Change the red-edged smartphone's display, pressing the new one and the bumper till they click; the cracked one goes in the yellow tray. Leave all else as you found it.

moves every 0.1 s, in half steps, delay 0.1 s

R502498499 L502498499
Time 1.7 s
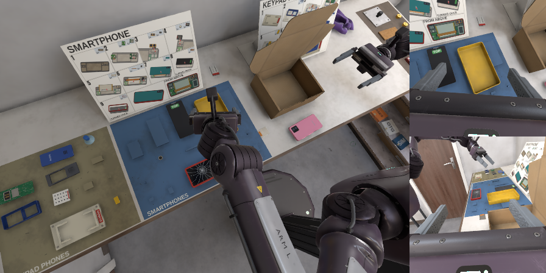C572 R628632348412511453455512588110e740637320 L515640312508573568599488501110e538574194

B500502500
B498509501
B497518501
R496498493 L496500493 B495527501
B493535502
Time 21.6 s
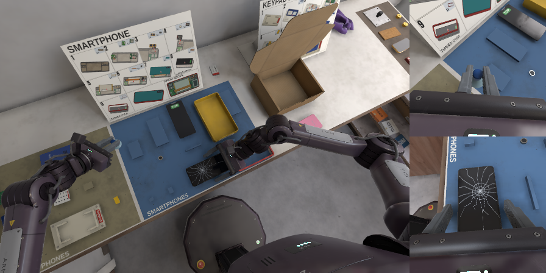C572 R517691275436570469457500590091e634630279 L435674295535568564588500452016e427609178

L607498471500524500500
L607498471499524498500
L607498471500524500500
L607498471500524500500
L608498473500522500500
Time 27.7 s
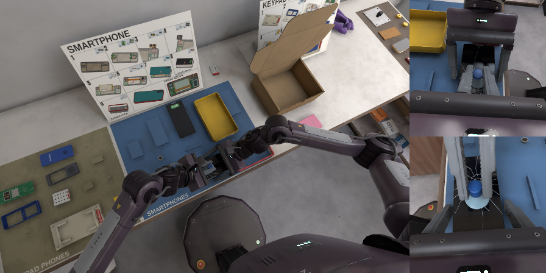C572 R518691276436571469456500590092e633630279 L517678276566568531543500410016e434628190

R563476527 L458476486500492500500
R581470531 L466474496500484500500
R591466530 L489482522502474499500
R597466527500500500500 L511494537500468500500
R599468523 L518498545500464500500
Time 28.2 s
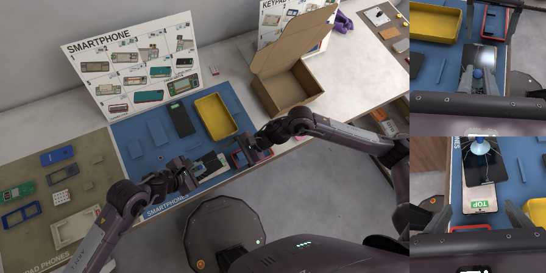C572 R536684283436571469457500590092e648622275 L509673275562568540554500416016e430621183

R595470519502500499500 L518498545500462500500
R586474515 L516498542500464500500
R572478511 L513498541501464502500
R550482509 L512500543501464502500
R531488506 L514500542500464500500
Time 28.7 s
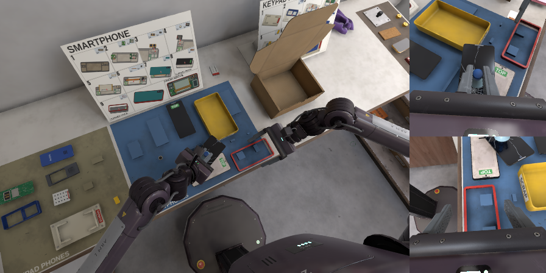C572 R562676288437571470457499590092e665608265 L514673289542568559581500442016e437633190

L513498541502464499500
L512498539502464499500
L512498539500464500500
L512498539500464500500
L512498539501464502500
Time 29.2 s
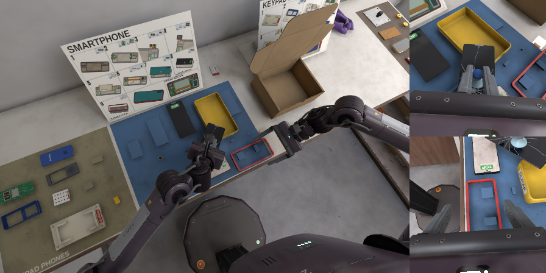C572 R564675289437571470457500590092e665607264 L518673301520568570596500473016e448644200

L514498538501464502500
L513498536500464500500
L511498537500466500500
L511498537502466499500
L510498535502464499500
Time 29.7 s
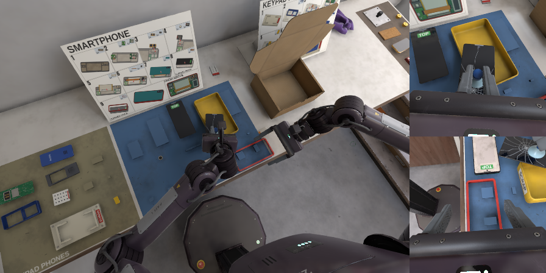C572 R564675289437571470457500590092e665607264 L521673311497569573600500504016e456646212

L510498535500464500500
L511498533500466500500
L511500528500470500500
L510502522500474500500
L506504515500482500500
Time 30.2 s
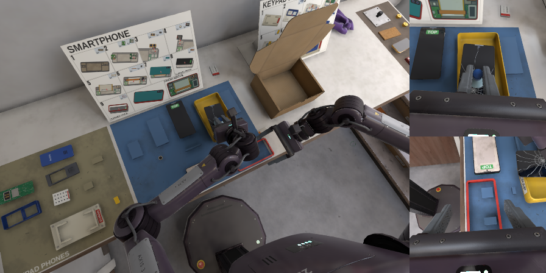C572 R564675289437571470457500590092e665607264 L525673322472569567593500538016e468642232

L503504510502490499500
L501502502502496499500
hold
hold
hold
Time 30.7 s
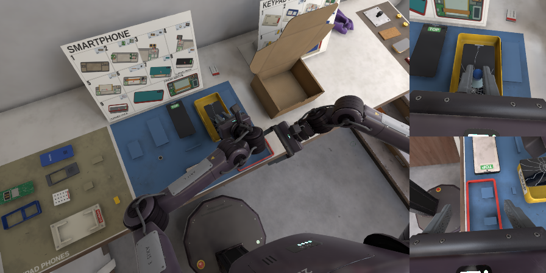C572 R564675289437571470457500590092e665607264 L526674324468568566590500545016e470641235

hold
hold
L496500497
R498498496
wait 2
L493502513500498500500
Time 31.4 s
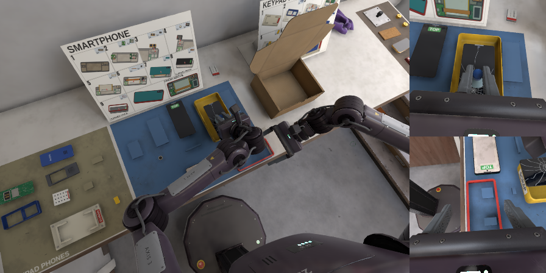C572 R564675289437571470457500590092e665607264 L525675324468568566590500544016e470641234

L488510527
L488526532
L489538526
L492540514
L496534502
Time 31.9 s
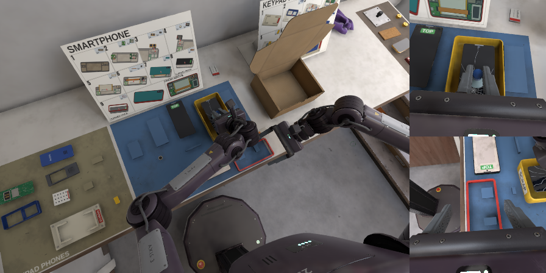C572 R564675289437571470457500590092e665607264 L523683332467568565589500545016e472641236

L500526496
L498520496502500499500
L495508496506500490500
L494506494510500481500
R497500499 L493506495510500476500e480518468
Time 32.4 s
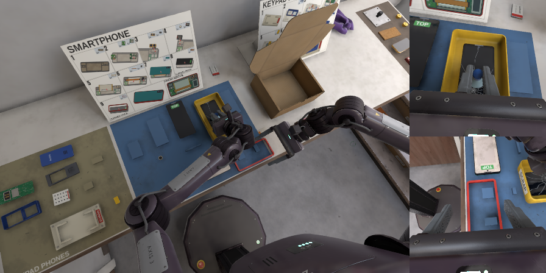C572 R564675289436571470457499590092e665607264 L523686331470567568589494545016e471641236

L492506493511500474500
L490506494511500474500
L492506493510500476500
L493510495506500485500
hold
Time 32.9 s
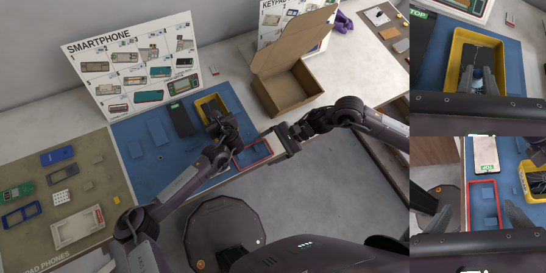C572 R564675289437571470457500590092e665607264 L521685331485564575585471543016e464644228

hold
L498490496
L496474497498500501500
L496458497497500506500
L492456493492500515500
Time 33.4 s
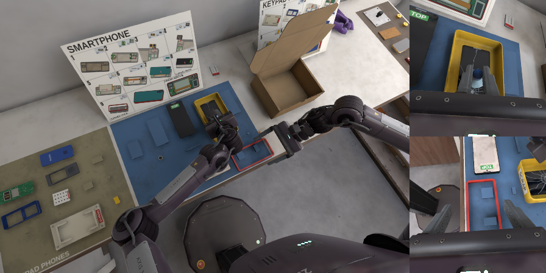C572 R564675289437571470457500590092e665607264 L521682331485565574586471543016e464644226

L463464486491500521500
L431476478489502522500
L410490472490502519500
L404498470492502515500
L412498473493502513500
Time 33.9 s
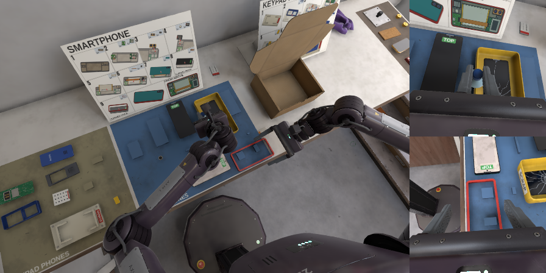C572 R564675289437571470457500590092e665607264 L505675326474568569590491543016e459643223

L426498477495502512500
L448500483496502509500
L465498490497502506500
L483500493
hold
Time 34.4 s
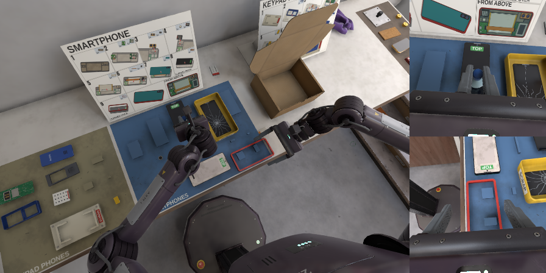C572 R564675289437571470457500590092e665607264 L489675321469568566591501541016e452643213

hold
L499498498
R502500499 L498500501
R507500505 L494510510
R517502511 L488518520e508502511
R524506519 L487526526e509502513
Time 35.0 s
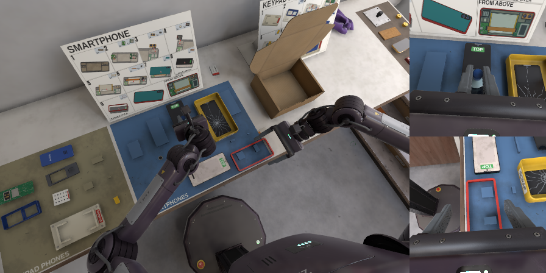C572 R565675290437571470457500590092e665607264 L489676323469568566591500542016e452643214

R529508523 L487530526
R523504517 L489526517
R515502510 L494522506
R508500502 L497518499502498499500
R502498499 L498514496
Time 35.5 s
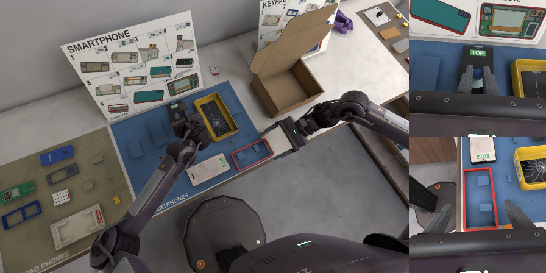C572 R571677295436571470457500590092e666606264 L486684329469568566591500542016e453642216

L501496497500500500500
L501480497
L502464495500504500500
L502460487500510500500
L507474476500520500500
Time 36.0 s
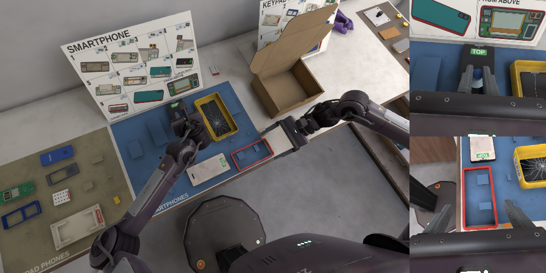C572 R571677295437571470457500590092e666606264 L487680328470568567592500540016e453643215

L511490466500530500500
L513498461500536500500
L515500460500536500500
L516502462500536500500
L516500462500536500500
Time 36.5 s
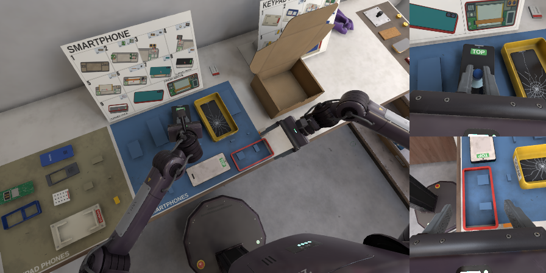C572 R571677295437571470457500590092e666606264 L490678320489568572599501515016e447642205

L517500459499536498500e477484462
L516500457499536498500e478482464
L516500457500534500500
L517500459500536500500
L514500458500536500500
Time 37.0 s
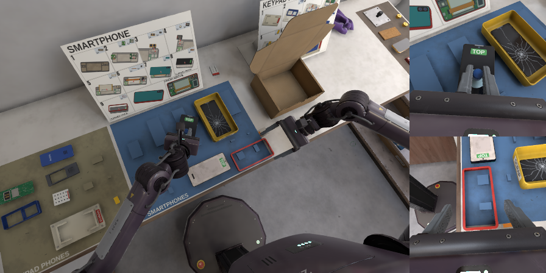C572 R571677295437571470457500590092e666606264 L494678309514568572598500481016e440637194

L516500457502536499500
L516500457500536500500
L515500456500536500500
L515500456500536500500
L515502456499536498500
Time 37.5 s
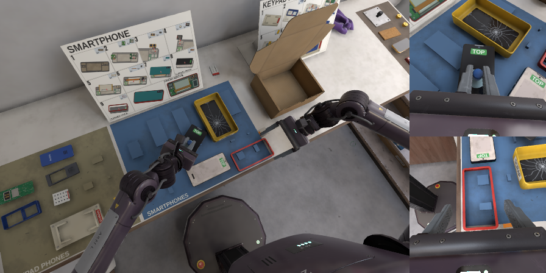C572 R571677295437571470457500590092e666606264 L498679298537568563586501448016e435629188

L515500456499534498500
L515500456500534500500
L515500456500536500500
L512500455500536500500
L511500458500532500500
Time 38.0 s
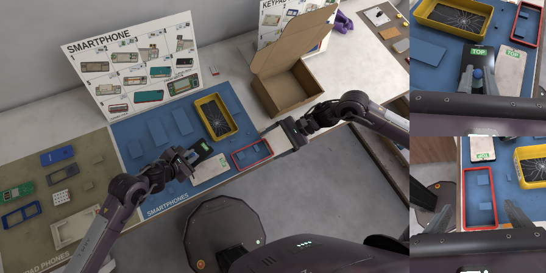C572 R571677295437571470457500590092e666606264 L502679286556568547564500423016e432624186

L510500465500528500500
L508498473500522500500
L506498481500514500500
hold
hold
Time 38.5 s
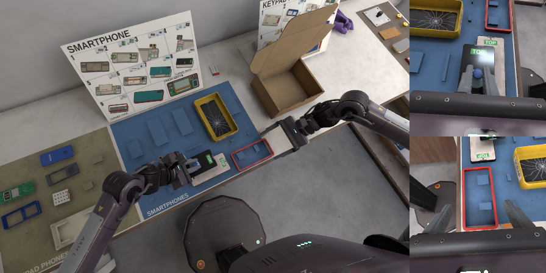C572 R571677295437571470457500590092e666606264 L505679277566568532544500410016e431622186

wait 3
L517502498
L536506494
L549508494
L553508494502500499500
L542510493
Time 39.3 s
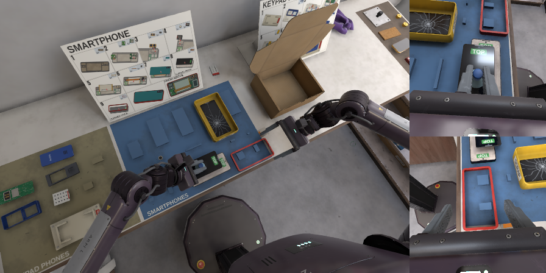C572 R571677295437571470457500590092e666606264 L511681277566568532543500410016e432625188

L527512495
L512512498
L504512498
L501510497
L501508497500498500500
